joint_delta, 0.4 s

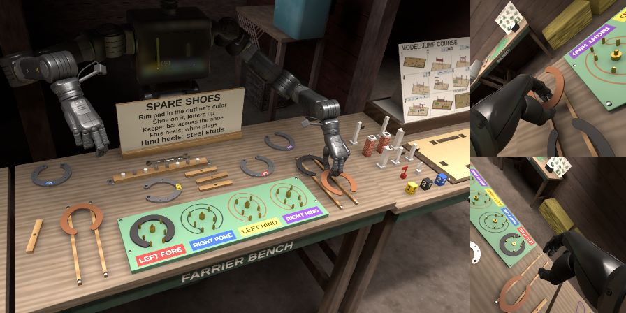R joints 83 66 -62 92 84 -74 5, 520 -360 302, 0 0 -100, 94 34 0, 35, tips 15 22 124, 24 72 125, 6 71 125, -10 40 66, -21 39 60. L joints 35 44 -21 76 45 -64 5, 570 424 63, 0 1 -100, -100 0 0, 18, tips 15 -31 124, 23 -64 125, 6 -63 126, -9 -41 58, -21 -40 52. Torso joints 379. Base. Camera 1434 -409 920, -72 37 -59, 40 91 7

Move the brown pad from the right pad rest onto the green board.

R500500500500500500500499t500500500i500500500m500500500r500500500l500500500 L518479477652440379633485t502482494i499509497m499510496r499499499l500500499 B500500500
